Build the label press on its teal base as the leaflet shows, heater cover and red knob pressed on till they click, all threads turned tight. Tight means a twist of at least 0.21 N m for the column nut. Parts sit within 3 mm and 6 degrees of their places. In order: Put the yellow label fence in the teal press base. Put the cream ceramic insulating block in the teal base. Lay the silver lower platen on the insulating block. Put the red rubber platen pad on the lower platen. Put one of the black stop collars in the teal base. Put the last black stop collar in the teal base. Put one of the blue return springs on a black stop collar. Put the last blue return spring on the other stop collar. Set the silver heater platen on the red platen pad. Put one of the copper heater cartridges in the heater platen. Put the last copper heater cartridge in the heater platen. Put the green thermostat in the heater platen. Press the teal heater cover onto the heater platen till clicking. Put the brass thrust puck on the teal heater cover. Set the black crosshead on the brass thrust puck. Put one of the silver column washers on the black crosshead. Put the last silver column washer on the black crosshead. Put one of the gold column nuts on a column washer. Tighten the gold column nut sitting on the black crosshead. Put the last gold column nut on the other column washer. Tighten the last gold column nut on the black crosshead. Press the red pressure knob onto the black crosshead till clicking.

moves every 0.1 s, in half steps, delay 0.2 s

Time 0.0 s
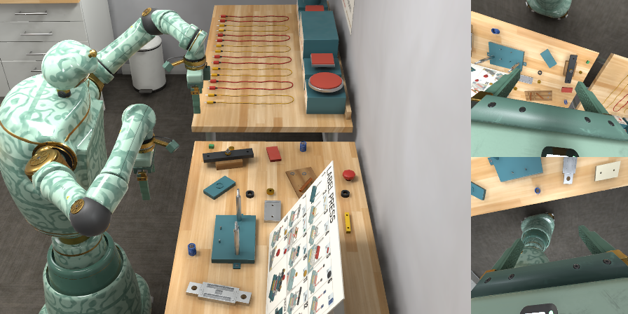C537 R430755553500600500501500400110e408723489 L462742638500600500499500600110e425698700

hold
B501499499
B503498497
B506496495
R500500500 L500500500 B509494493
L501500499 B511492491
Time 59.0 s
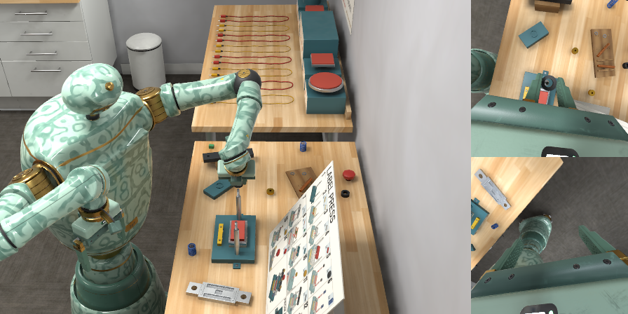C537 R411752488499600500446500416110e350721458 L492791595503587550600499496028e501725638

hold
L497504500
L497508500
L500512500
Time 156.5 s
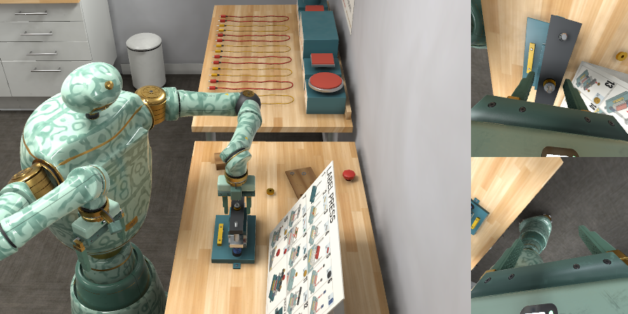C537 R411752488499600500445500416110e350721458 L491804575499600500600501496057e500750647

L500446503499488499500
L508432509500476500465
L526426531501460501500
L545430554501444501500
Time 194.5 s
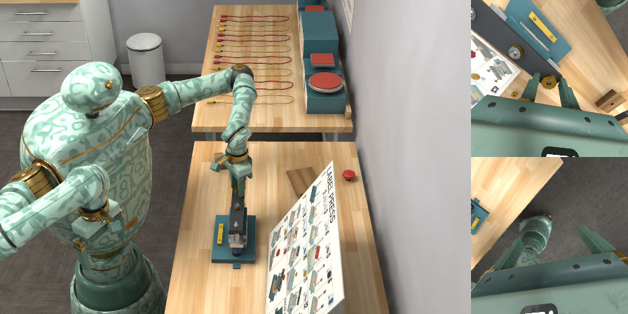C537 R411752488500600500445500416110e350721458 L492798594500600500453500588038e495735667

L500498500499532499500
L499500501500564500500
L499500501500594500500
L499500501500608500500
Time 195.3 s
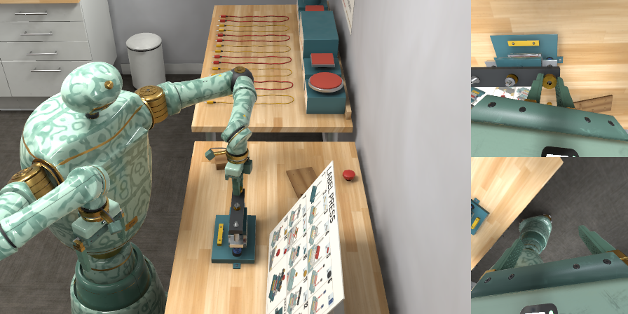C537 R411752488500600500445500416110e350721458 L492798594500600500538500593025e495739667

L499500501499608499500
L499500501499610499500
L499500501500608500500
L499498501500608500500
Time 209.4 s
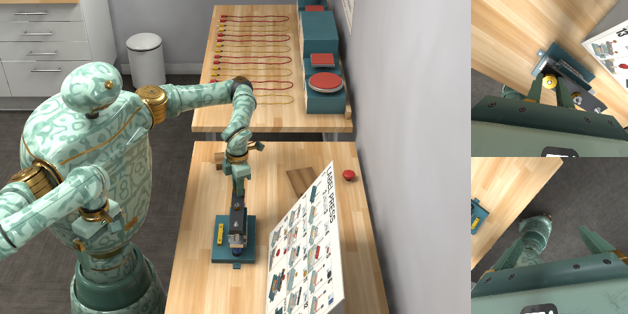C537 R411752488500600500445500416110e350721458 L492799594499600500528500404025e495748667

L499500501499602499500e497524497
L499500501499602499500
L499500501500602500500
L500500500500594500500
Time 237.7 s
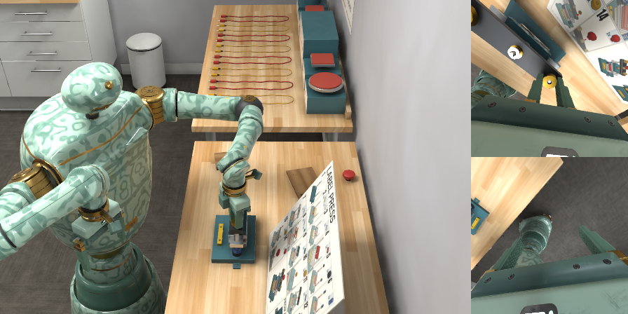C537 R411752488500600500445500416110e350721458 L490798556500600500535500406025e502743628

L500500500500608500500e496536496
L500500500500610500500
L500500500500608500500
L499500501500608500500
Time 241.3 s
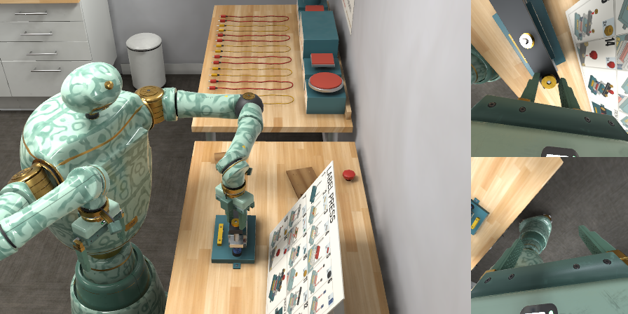C537 R411752488499600500445500416110e350721458 L490799556502600500582499442038e502740628

L499498501500392500500
L500498500497392500500
L500498500497392500500
L499500501500392500500
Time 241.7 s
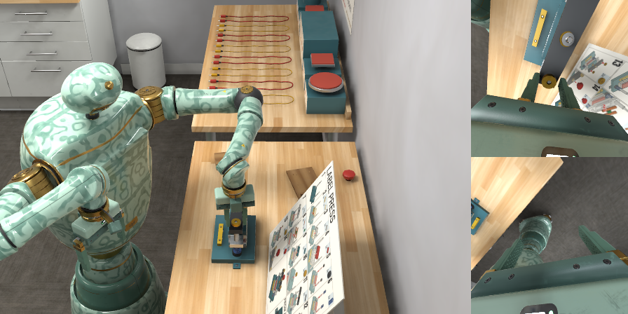C537 R411752488500600500445500416110e350721458 L490798556501600501598499522038e502734627

L499498501500392500500
L499498501499392501500
L499498501497398500500
L500498500499438499500
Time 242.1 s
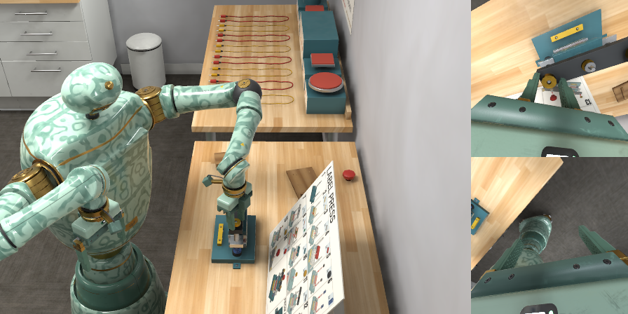C537 R411752488499600500445500416110e350721458 L490798556501600501550499586038e501727626

L499498499500478500500
hold
L499500501
L499500501500504500462
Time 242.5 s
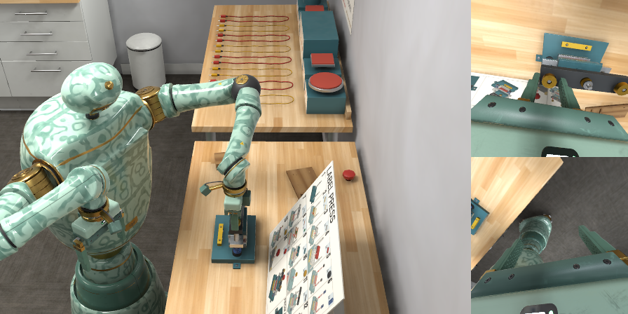C537 R411752488499600500445500416110e350721458 L490798556500600501514499599038e500722626

L499500501499514501500
L500498503499532501500
L500498503500564500500
L501498501500594500500
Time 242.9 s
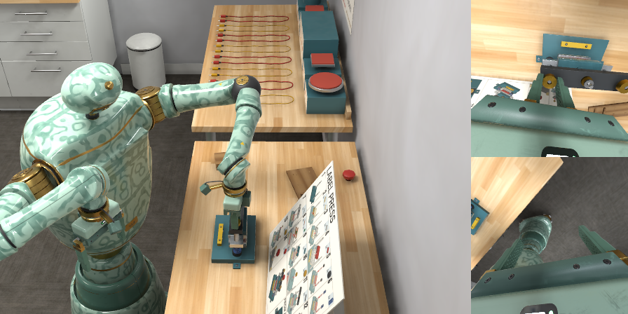C537 R411752487500600500445500416110e350721458 L490798556500600500522500598025e500723626

L500498500500608500500
L500498500500608500500
L501498501500608500500
L501498501500608500500
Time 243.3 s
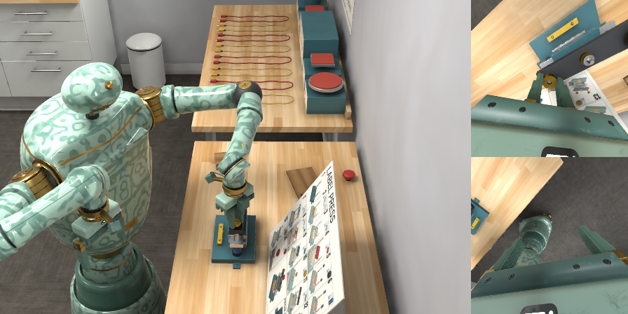C537 R411752488500600500445500416110e350721458 L490798556500600500580500561025e501728627

L500498500500610500500
L500498500500610500500
L500498500500608500500
L500498500500608500500e500536500
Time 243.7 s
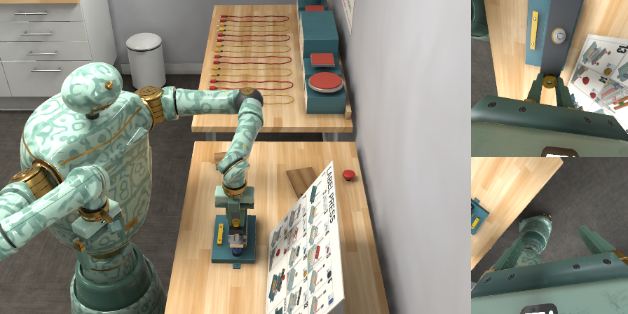C537 R411752488500600500445500416110e350721458 L490798556500600500598500482025e502735628

L500498500500606500500
L500498500500608500500
L500498500500608500500
L500498500500610500500
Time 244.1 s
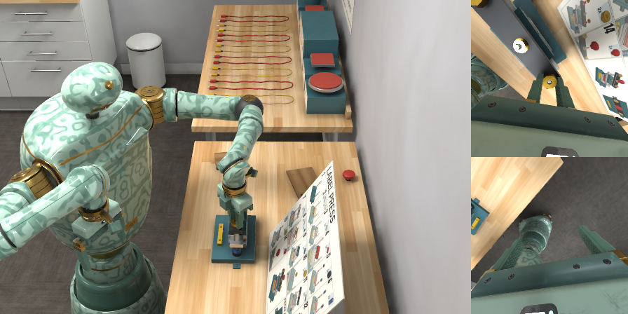C537 R411752488500600500445500416110e350721458 L490798556500600500554500416025e502743628

L500498500500608500500
L500498500500608500500
L500498500500610500500e494534495
L500498500500606500500
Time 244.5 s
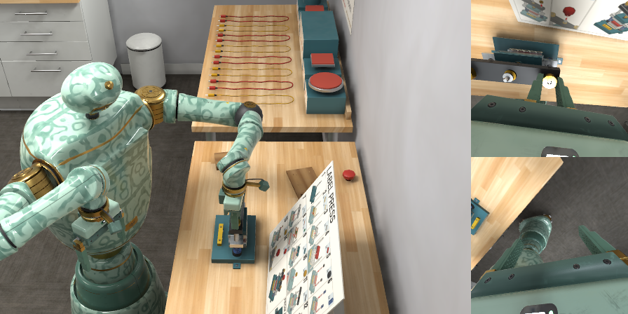C537 R411752488500600500445500416110e350721458 L490799556500600500474500404025e501749628

L499498501500608500500
L499498501500610500500
L499498501500610500500
L499498501500608500500e490538491
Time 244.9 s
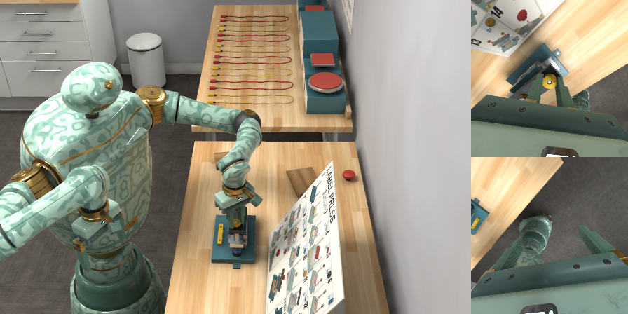C537 R411752487500600500445500416110e350721458 L490799556499600500411499454025e500756628

L499498501500608500500
L499498501500608500500
L499498501500610500500
L499498501500602500500
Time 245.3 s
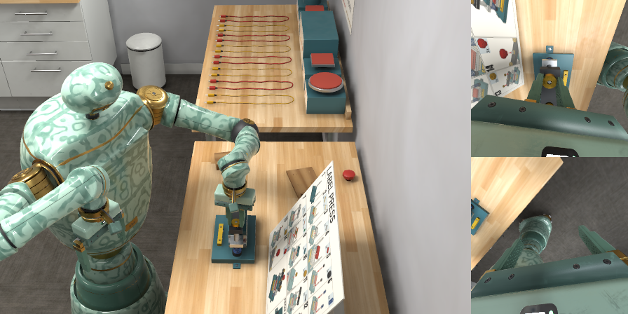C537 R411752487499600500445500416110e350721458 L490799557499600500406499534025e498763626

L499498501500562500500
L499498501500522500500
hold
hold
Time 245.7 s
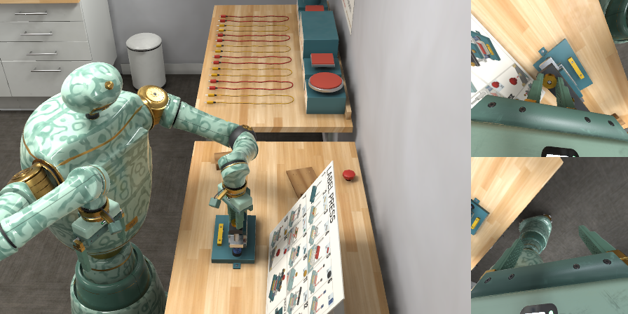C537 R411752488500600500445500416110e350721458 L490799557499600500441499581025e496768625

L499498501500486500513
L499498501500468500500
L499498501500436500500e506488505
L500500500499406499500
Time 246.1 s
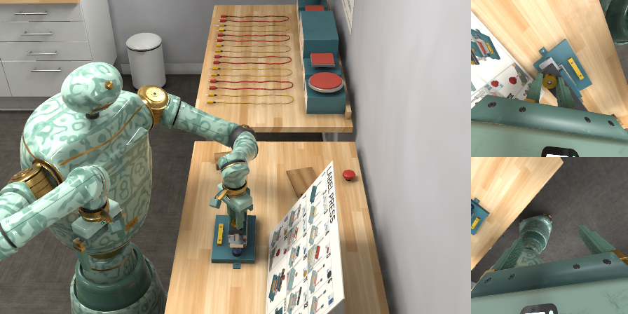C537 R411752488499600500445500416110e350721458 L490799557499600500436499577038e496768625

L500500500497394500500
L500498500497390500500
L500498500499390501500
L497498500499394501500e507472507
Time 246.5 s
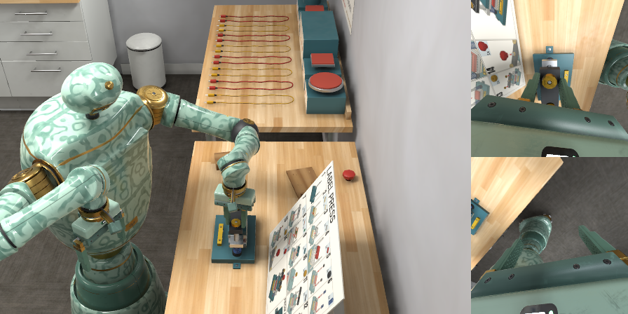C537 R411752488499600500445500416110e350721458 L490799557500600499401500517038e498764626

L499498501500394500500
L500500500500392500500
L500498500497392500500
L500498500497392500500
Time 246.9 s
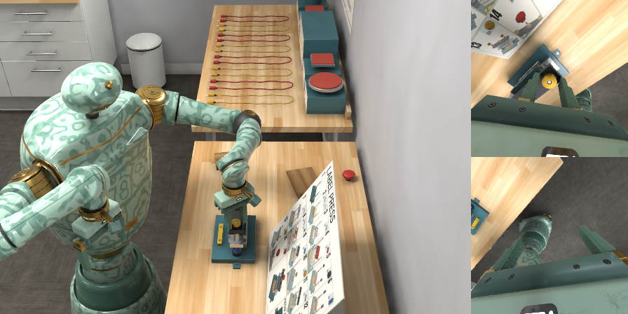C537 R411752488499600500445500416110e350721458 L490799556500600499421500439038e500756628

L499498501500392500500e504474501
L499498501500392500500
L500498500499390499500
L501498501497390500500
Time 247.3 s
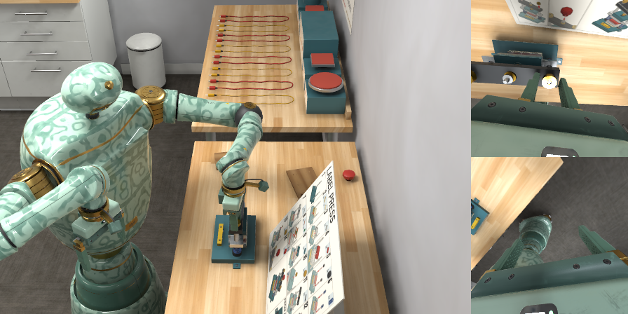C537 R411752488499600500445500416110e350721458 L490799556501600499491500400038e501750628

L500498503499394501500
L499500501499392501500
L499500499500390500500
L500498500500392500500
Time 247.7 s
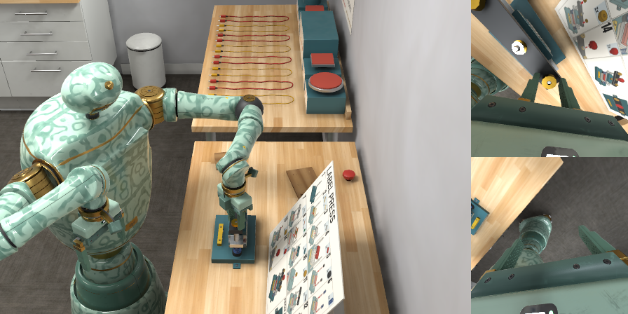C537 R411752488500600500445500416110e350721458 L490799556502600500568499426038e502743629

L499498501499392501500
L499498501497390500500
L499498501499392499500e499478499
L499498501499392501500
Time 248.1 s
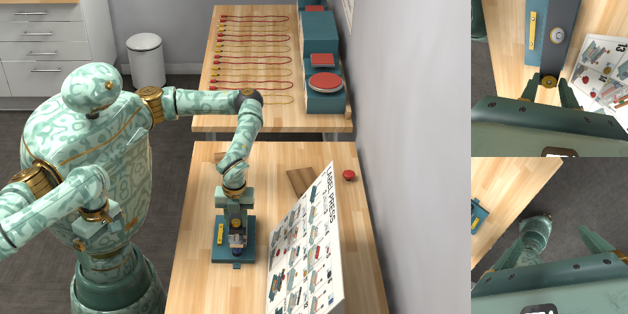C537 R411752488499600500445500416110e350721458 L490799556501600501600499500038e502736628

L499498501499392501500
L500498500500400500500
L500498500500438500500
L499498501500480500500
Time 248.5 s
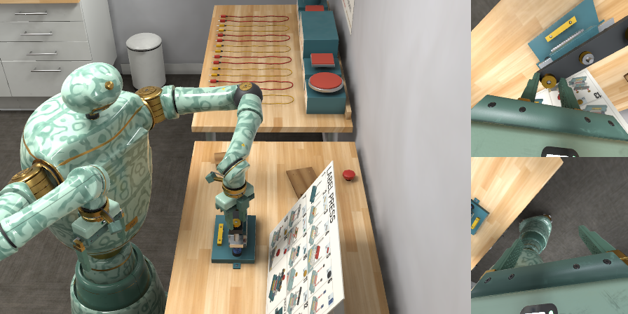C537 R411752488499600500445500416110e350721458 L490799556501600501568499574038e501730627

hold
hold
L500500500499514501462
L500500500497532503500
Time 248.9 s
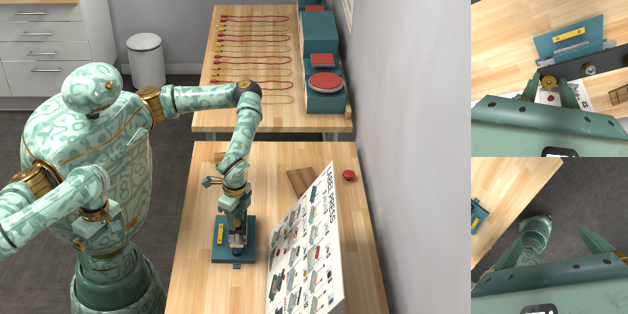C537 R411752488499600500445500416110e350721458 L490798556501600501553499585038e501727626

L501500501499560501500
L501500501500586500500
L500500500500598500500
L500500500500600500500
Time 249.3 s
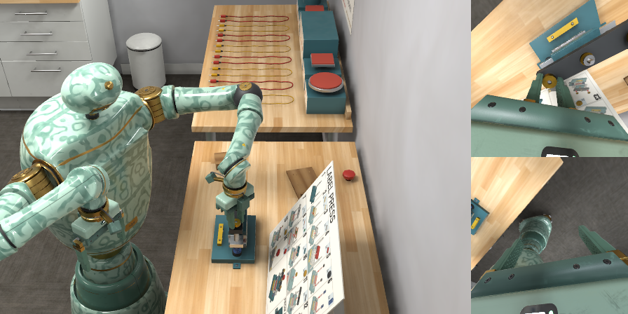C537 R411752488500600500445500416110e350721458 L490798556499600500579500562027e501730627

L501500501500600500500
L501500501500598500500
L501500501500598500500
L500500500500600500500
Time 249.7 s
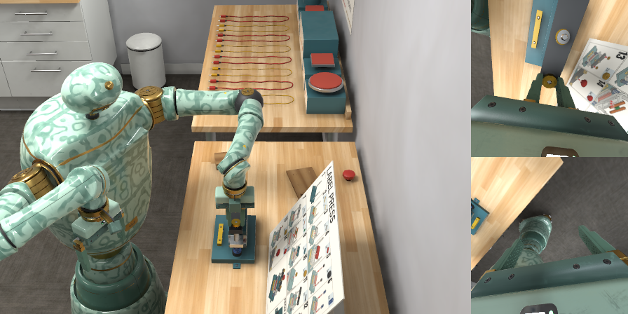C537 R411752488500600500445500416110e350721458 L490799556500600501600500491027e502736628

L500500500500598500500
L500500500500598500500
L500500500500598500500
L500500500500600500500
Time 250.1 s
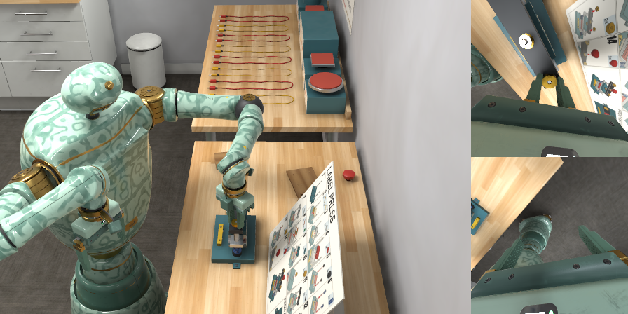C537 R411752488500600500445500416110e350721458 L490799556500600500567500426027e502742628

L500500500500602500500
L500500500500600500500
L499500501500598500500e494534497
L497500500500598500500
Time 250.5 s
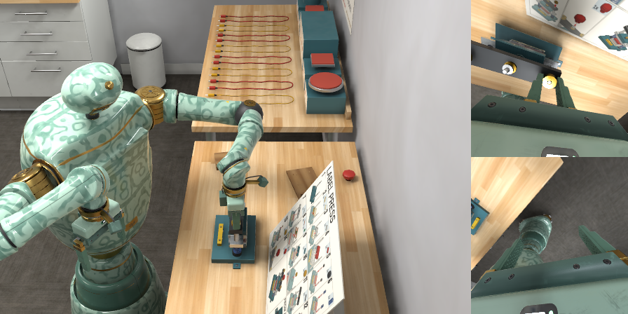C537 R411752488500600500445500416110e350721458 L490799556500600500497500400025e502747628

L497500500500600500500
L499500501500602500500
L499500501500602500500
L499500501500594500500
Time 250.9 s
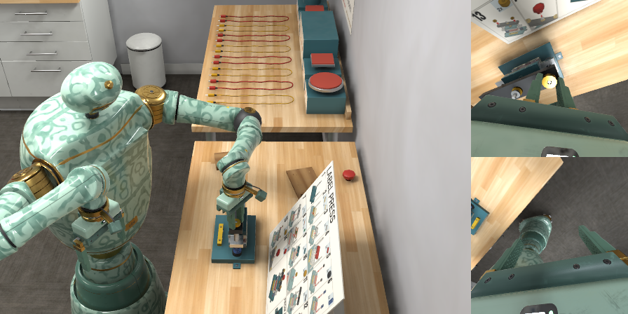C537 R411752488500600500445500416110e350721458 L490799556500600500430500428028e500754628

L499500501500558500500
L500500500
hold
hold
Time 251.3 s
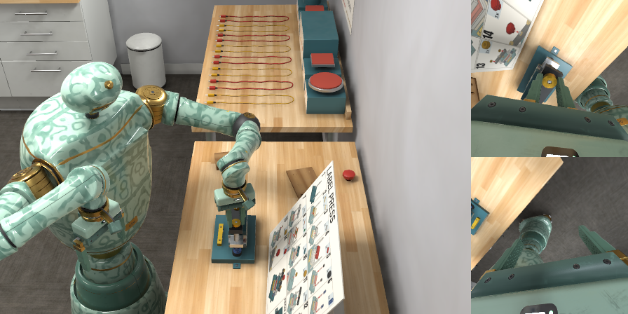C537 R411752488500600500445500416110e350721458 L490799557500600500403500474026e499759627

L500500500500544500500e494522495
L500500500501580501500
L500500500501558501500
hold
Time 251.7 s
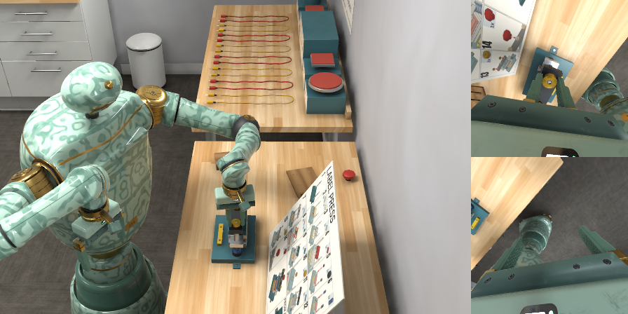C537 R411752488500600500445500416110e350721458 L490799557500600500400500496027e499760627

hold
hold
L500500503500500500519
hold
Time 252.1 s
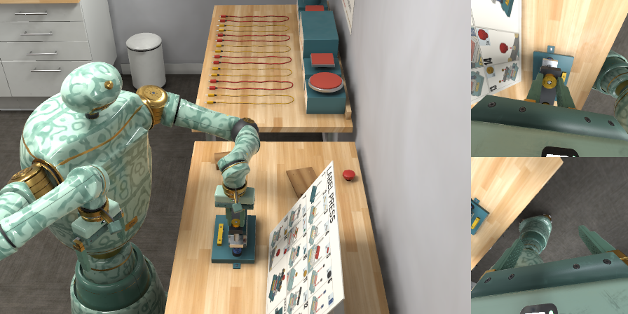C537 R411752488500600500445500416110e350721458 L490799556499600500401499513026e498763626

hold
L499500499
L499490499
L499472501
